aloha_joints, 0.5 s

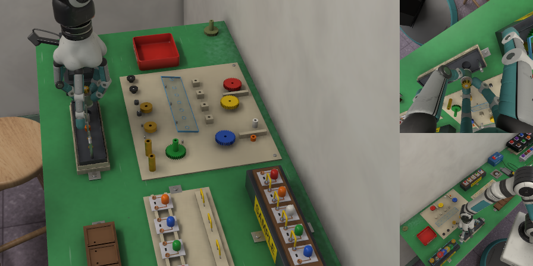R joints -15 18 131 0 31 27, 435 98 76, 0 0 -100, 98 -21 0, 20, tips 0 -18 147, 98 -32 141, 11 15 147, -11 15 147, -98 -32 141. Torso joints 668. Base. Camera 64 -922 904, 41 63 -66, 85 -53 1
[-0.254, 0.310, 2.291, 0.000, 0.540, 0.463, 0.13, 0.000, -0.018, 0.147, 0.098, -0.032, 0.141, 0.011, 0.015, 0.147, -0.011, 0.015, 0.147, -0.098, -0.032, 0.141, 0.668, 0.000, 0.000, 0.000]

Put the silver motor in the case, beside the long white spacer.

[-0.269, 0.365, 2.297, 0.000, 0.478, 0.477, 0.04, 0.000, -0.013, 0.145, 0.098, -0.032, 0.141, 0.008, 0.011, 0.145, -0.008, 0.011, 0.145, -0.098, -0.032, 0.141, 0.668, 0.000, 0.000, 0.000]
